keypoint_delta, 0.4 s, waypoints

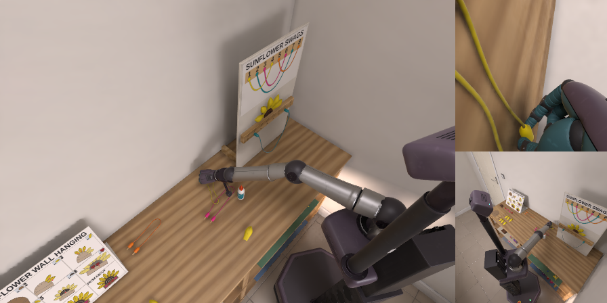R -134 1283 821, -20 74 64, -96 0 -29, 4, tips 15 34 123, 16 61 125, 7 44 65, -10 42 57, -22 41 53. Base. Camera 2096, 0 79 62, 100 1 0

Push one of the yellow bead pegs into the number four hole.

R500458499497501499505501502t500501500i500498500m500500500r500500501l501499501 B500500500
